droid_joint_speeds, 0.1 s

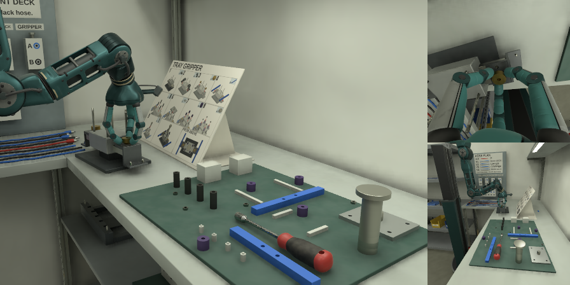R joints 17 -2 118 31 -89 133, 397 -35 88, 0 0 -100, -80 -60 0, 24, tips 0 -19 153, 18 10 153, -18 11 153. Torso joints 805. Base. Camera -260 -924 361, 72 64 -26, 66 -75 0

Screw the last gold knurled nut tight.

[0.00, 0.01, -0.02, 0.00, 0.00, 0.00, 0.95, 0.000, -0.016, -0.032, -0.024, -0.020, -0.050, 0.023, -0.019, -0.050, 0.000, 0.000, 0.000, 0.00]
